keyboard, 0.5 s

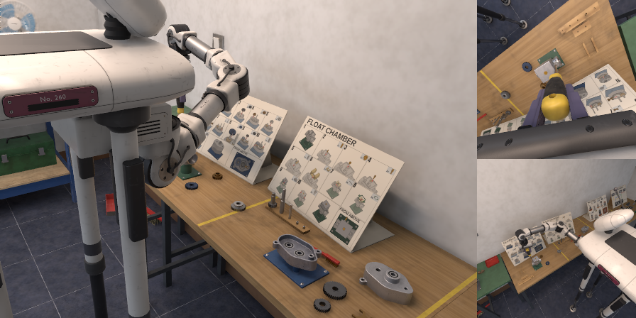R -182 466 1481, 5 100 -7, -30 8 95, 31. Base. Camera 753, 2 43 90, 100 -6 0

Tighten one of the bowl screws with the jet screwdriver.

> d3 s11 i3 e9 x9
